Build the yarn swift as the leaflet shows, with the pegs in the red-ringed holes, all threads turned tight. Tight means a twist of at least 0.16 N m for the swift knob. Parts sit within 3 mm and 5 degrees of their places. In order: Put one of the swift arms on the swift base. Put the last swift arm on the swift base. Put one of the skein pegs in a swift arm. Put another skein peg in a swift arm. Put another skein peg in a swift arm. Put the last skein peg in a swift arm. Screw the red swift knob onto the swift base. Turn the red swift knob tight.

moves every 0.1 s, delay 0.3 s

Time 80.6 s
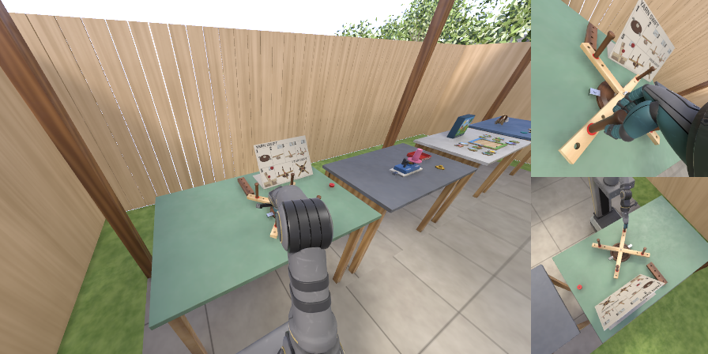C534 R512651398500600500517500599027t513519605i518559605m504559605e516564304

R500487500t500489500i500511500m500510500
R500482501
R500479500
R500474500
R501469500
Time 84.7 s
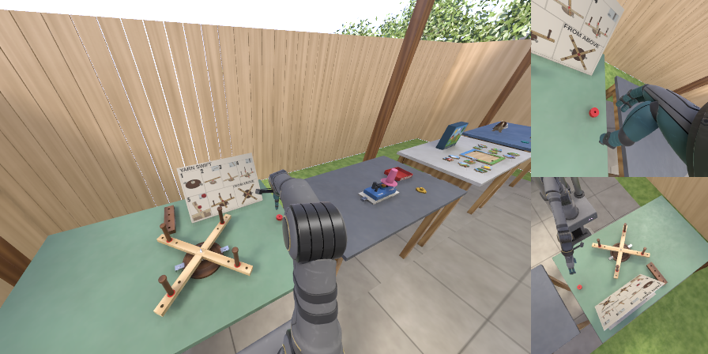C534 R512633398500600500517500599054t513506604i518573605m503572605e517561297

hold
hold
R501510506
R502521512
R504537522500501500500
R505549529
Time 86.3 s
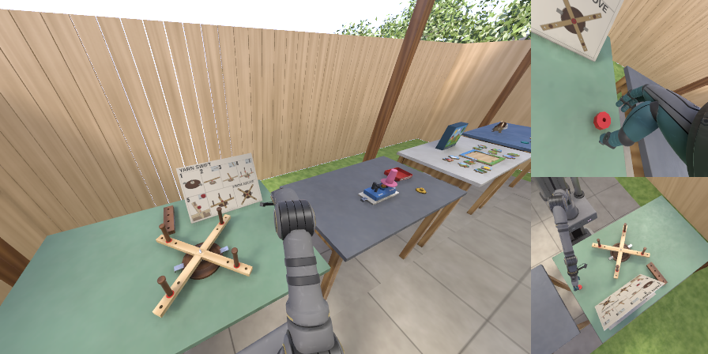C534 R515668418500600499519501598054t513506604i518573605m503572605e516582324

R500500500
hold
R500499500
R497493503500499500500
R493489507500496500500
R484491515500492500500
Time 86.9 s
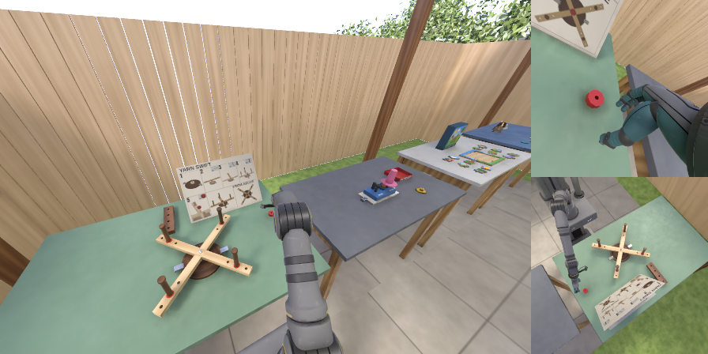C534 R516672420500600500519500598054t513506604i518573605m503572605e516586326

R478498521500488500500
R476504523500487500500
R479508520500488501500
R486506513
hold
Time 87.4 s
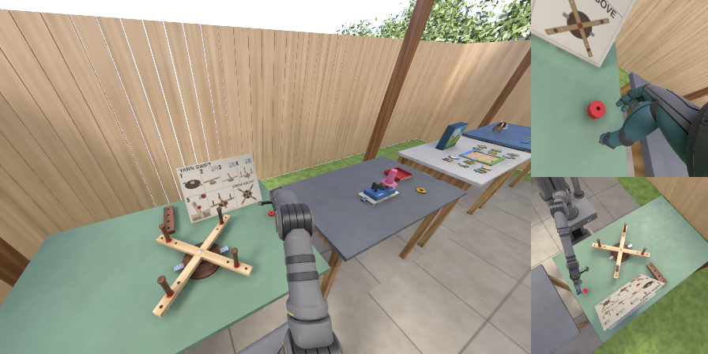C534 R511670425501600500511500599054t513506604i518573605m503572605e517587328

hold
hold
hold
R500506500t500504500i500497500m500497500
R499512500t500506500i500495500m500495500
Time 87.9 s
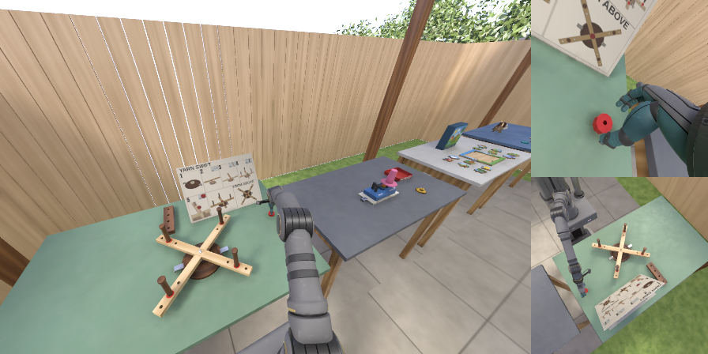C534 R507672429500600500502500600054t513506604i518573605m503572605e518594331

R499518500i500495500m500495500
R499520501t500505500i500495500m500495500
R500518500t500504500i500495500m500495500
R500515500t500504500i500495500m500495500
Rt500504500i500495500m500495500
Rt499504500i500495500m500495500
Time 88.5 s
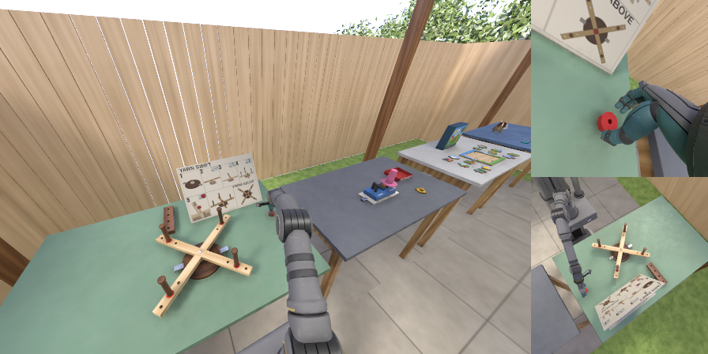C534 R506676429500600500502500600043t513512604i518567605m504567605e518596332

Rt499504500i500495500m500495500
Rt500504500i500495500m500495500
Rt500502500i500499500m500499500
Rt501508498i499497499m500499499
Rt501514497i499494498m500498499
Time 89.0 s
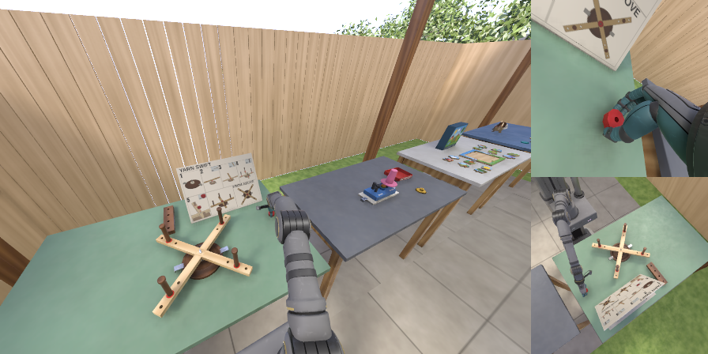C534 R506680429500600500502500600031t513516605i518560605m504560605e518598333

Rt501514497i499492498m500496499
R500499500t501513497i500490498m500494498
R496492496500497499500
R490483491500494499500
R477476479500486500500m500495499
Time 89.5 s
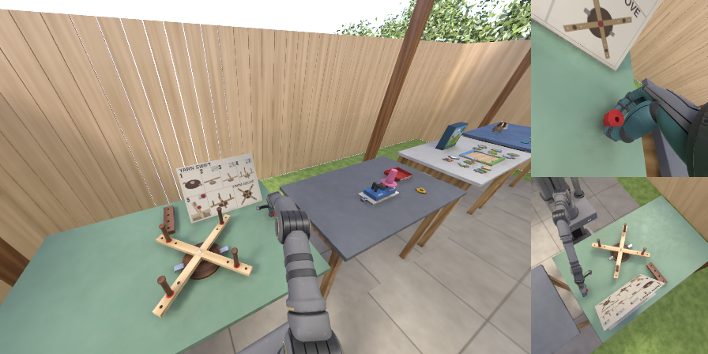C534 R506680429500600500502500600028t513518604i518560605m503559605e518598333

R463473467500478500500t500509499i499494499m500497500
R452473457500471500500
R445474451500468500500t500511498m501496499
R442476449500466500500t501513497i500492498
R441478448500465500500t501514497i500491498m500495498
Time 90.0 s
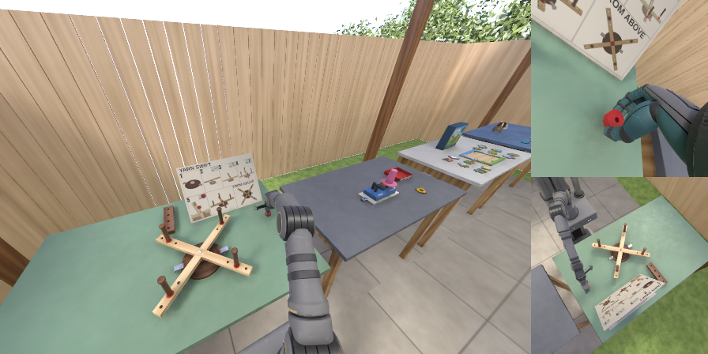C534 R499673423500600500488500599029t513518604i518559605m503559605e519591330

R441479447500465500500m500495498
R441480447499465500500
R440481447499465500500
R440483447499465500500e513498497
R440485447499465501500e510502501
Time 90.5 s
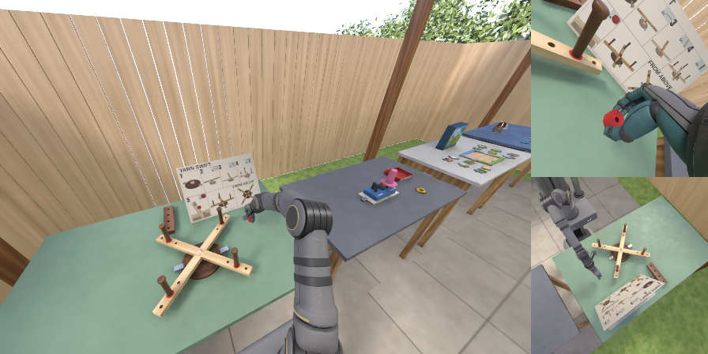C534 R478665403501600501447500585028t513518604i518559605m503559605e524579322

R440487446499465501500e506505504
R440489446500465501500e499508507
R439491446500465501500
R440496447500466500500
R443500450499468500500
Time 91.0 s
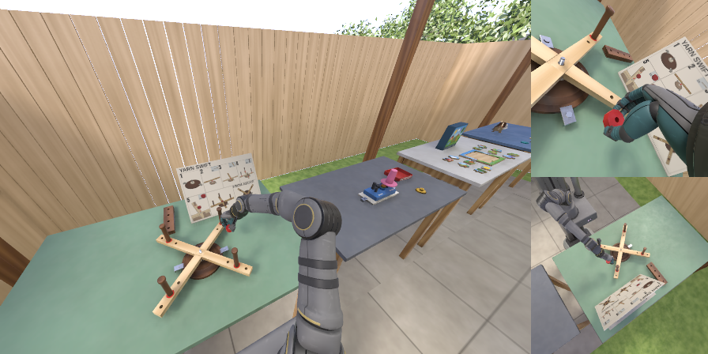C534 R455659383501600500415500553028t513518604i518559605m503559605e528578321

R454507460499474500500t500509498i499494499m500497499
R466511471499481500500
R480511483500488501500
R490507491500494501500
hold
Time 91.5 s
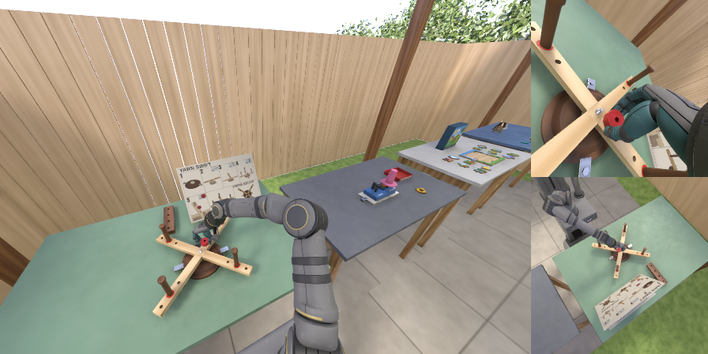C534 R434659364501600500401501514028t513518604i518559606m503559605e523582325

hold
hold
hold
hold
hold
R501499501
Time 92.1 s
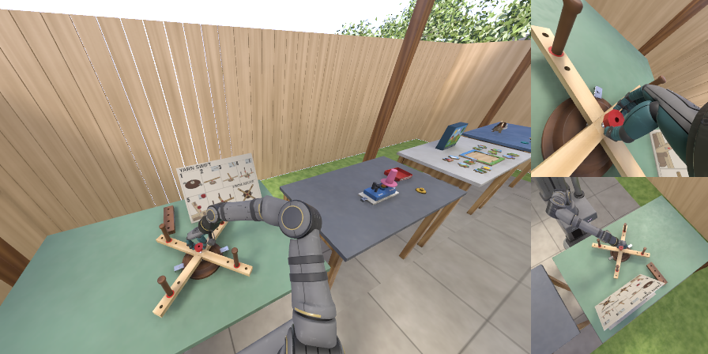C534 R431661361500600500400500506029t513518604i518559606m503559605e521585327

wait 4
R500501500
R500502500
hold
R500502500
R500503500
R500504500
R500506500
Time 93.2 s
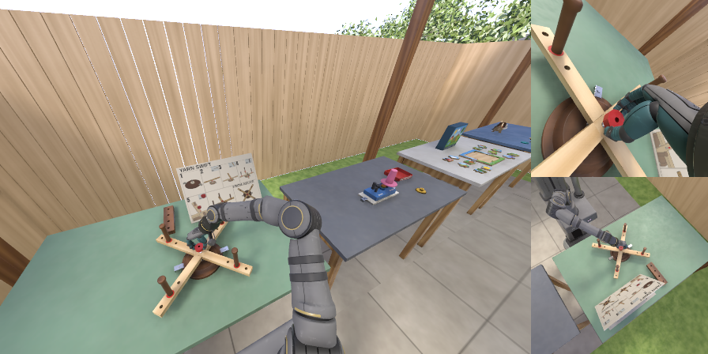C534 R431662361500600500400500506029t513518604i518559606m503559605e521586327

R500506500
R500507500
R501506500
R501505500
hold
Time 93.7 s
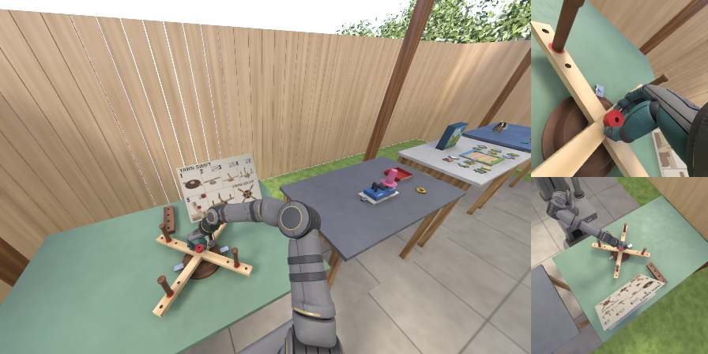C534 R430664361500600500400500506029t513518604i518559606m503559605e520586327

hold
R500499500t500512498i500492498m501495499
hold
hold
R501500500
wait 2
R500501500500519499500t500509498i499494498m500496498
R500502500500538499500
R500502500500552499500t501511498
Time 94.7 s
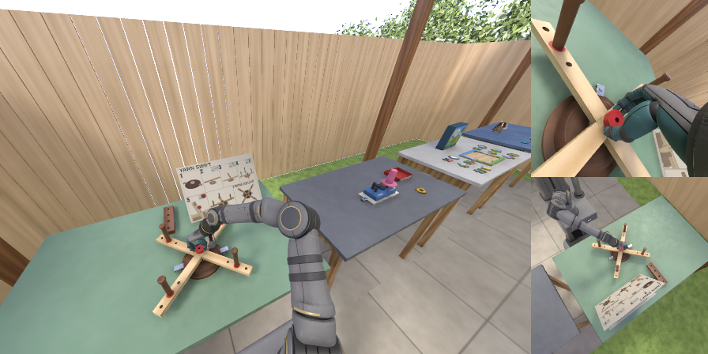C534 R430665361500600500400500506028t512518605i518559605m504559605e520587327

R501501501500556500500t502513497i499493498
R501500502500556501500t504514497i500492498m500495499e432466433
R501498503501555501500t504512498m500493499e435480434
R501497503501552502500
R501496503502539501500
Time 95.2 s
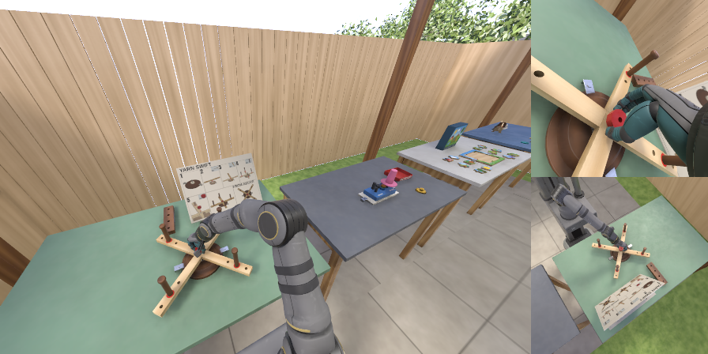C534 R430666361502600499415502552027t510519604i518558605m503560605e508574316

R501496502502524501500
R501497502
hold
hold
hold
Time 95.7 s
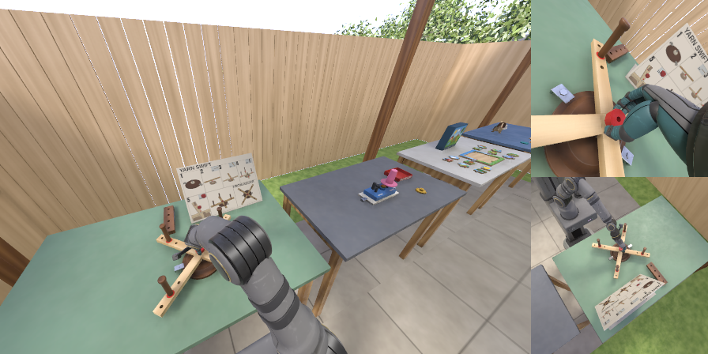C534 R430665361500600499454501589027t513519604i519559605m503560605e489570296

R501498501t500509498i499494499m500496499
R500498502t500503500i500498500m500499500
Rt500499500i500501500m500501500
R498498501t500499500i500501500m500501500
R492499491t500499500i500502500m500502500
R485499480t500499500i500503500m500503500
R485499469t500495500i500506500m500507500
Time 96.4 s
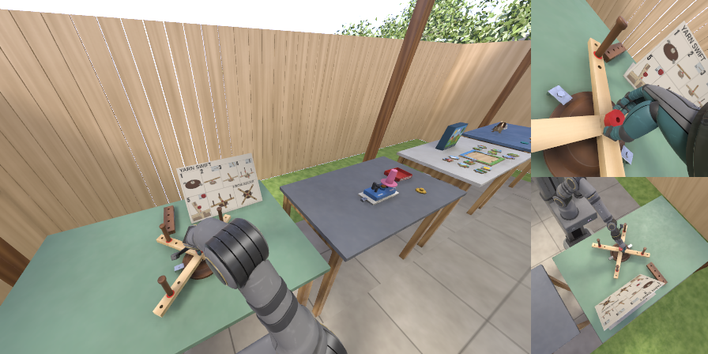C534 R430665362500600500456500590030t514517605i519559605m503560606e487570295

R491499465t500493499i500508500m500508499
R507500471t499494500i499507500m501506499
R519500482m500503500
R516500495
R505500505m500499500
